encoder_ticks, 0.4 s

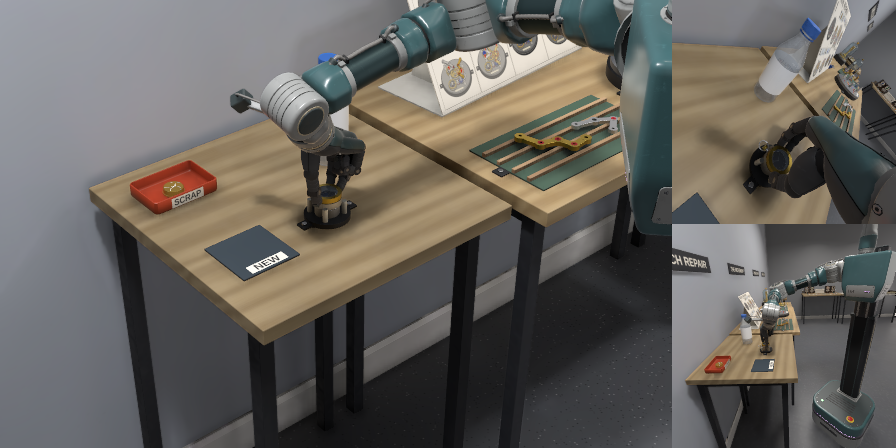R joints 66 46 -82 93 58 -116 157, 495 -287 49, 0 -1 -100, -38 -93 1, 38, tips 15 21 125, 24 74 125, 6 74 125, -10 43 56, -22 41 51. Torso joints 672. Base. Camera 275 1134 946, 12 -82 -56, -99 -14 -1
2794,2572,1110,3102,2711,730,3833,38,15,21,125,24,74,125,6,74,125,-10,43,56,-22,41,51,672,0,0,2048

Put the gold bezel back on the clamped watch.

2810,2574,1087,3097,2731,740,3839,43,16,18,124,24,77,125,6,77,125,-10,42,56,-21,41,51,672,0,0,2048
